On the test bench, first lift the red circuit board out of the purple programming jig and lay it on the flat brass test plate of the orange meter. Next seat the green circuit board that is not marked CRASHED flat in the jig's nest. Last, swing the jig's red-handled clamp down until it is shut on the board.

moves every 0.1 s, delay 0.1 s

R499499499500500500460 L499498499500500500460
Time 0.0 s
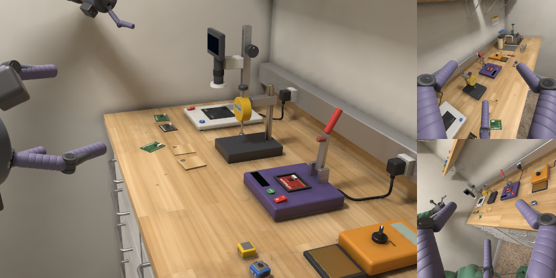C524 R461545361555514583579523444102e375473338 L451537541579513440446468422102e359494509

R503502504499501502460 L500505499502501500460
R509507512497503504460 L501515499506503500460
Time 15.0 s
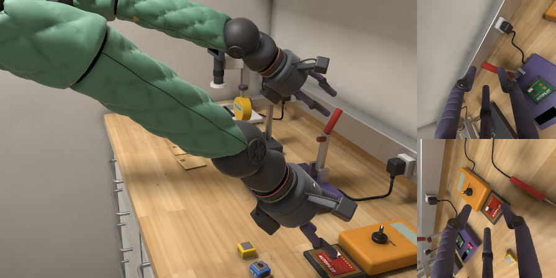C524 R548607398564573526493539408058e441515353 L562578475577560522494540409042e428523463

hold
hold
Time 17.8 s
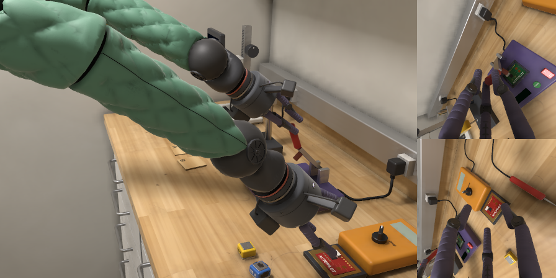C524 R548607398564573526493539408058e441515353 L541592468574564522494539408020e416518463

L473541492499499504500
L481535495499499503500
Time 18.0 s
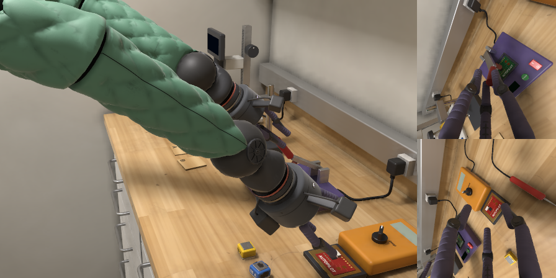C524 R548607398564573526493539408058e441515353 L537598466573565522494539408020e415518463

L487528498498499502500
L491523499
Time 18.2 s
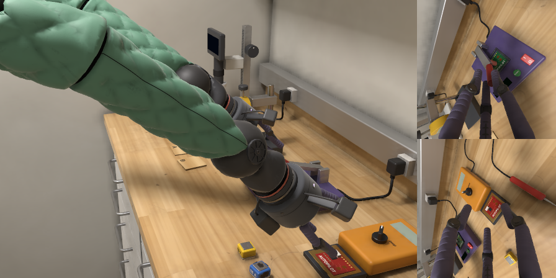C524 R548607398564573526493539408058e441515353 L534604465571566522494538408019e414521462

L493521499499500502500
L494519500500500502515
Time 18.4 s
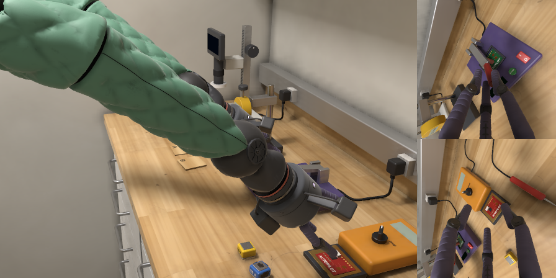C524 R548607398564573526493539408058e441515353 L533608465571567522494537407019e414522462

L495511500
hold
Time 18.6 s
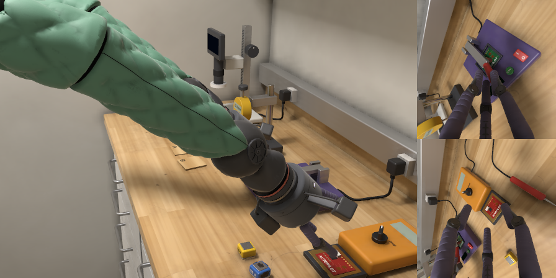C524 R548607398564573526493539408058e441515353 L533610465570568522493537407016e415524462

L495507500
hold
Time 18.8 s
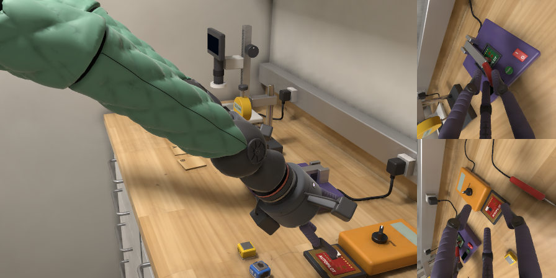C524 R548607398564573526493539408058e441515353 L532612465570568522493537407027e415524462

hold
hold
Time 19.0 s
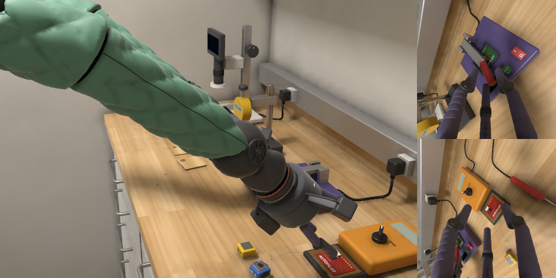C524 R548607398564573526493539408058e441515353 L532612465570568522493537407034e415525462

hold
hold
hold
